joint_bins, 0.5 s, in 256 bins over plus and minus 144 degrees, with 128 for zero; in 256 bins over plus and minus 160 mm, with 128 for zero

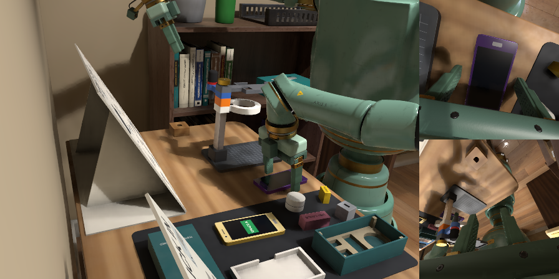R joints 102 48 -92 77 -110 130 16, 488 -288 251, -38 26 -89, -52 -86 -2, 36. L joints 63 28 -84 106 102 -108 -64, 363 84 14, -17 -1 -99, -9 100 0, 84. Torso joints 313. Base. Camera 837 647 432, -40 -81 -42, -90 42 5

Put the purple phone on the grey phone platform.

128 128 128 128 128 128 128 84 128 128 128 128 128 128 128 106 128 128 128 128
